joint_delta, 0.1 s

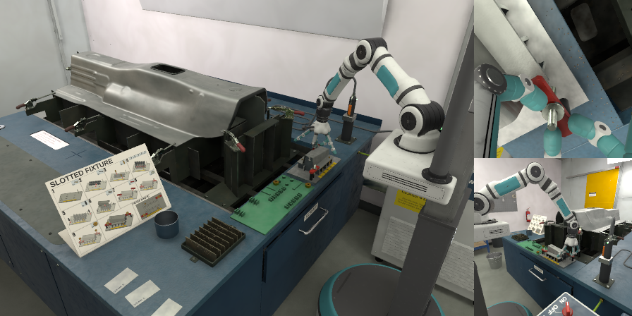R joints 29 55 90 6 35 52, 567 -266 66, 3 6 -100, 6 -100 -6, 29, tips 0 -22 132, 113 -37 129, 13 18 132, -13 18 133, -112 -36 130. Torso joints 744. Base. Camera -166 1357 996, 54 -68 -50, -78 -62 0

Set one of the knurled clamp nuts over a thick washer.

R500498502500500500501t500500500i499501501m500500500r500500499l498499498 B500500500
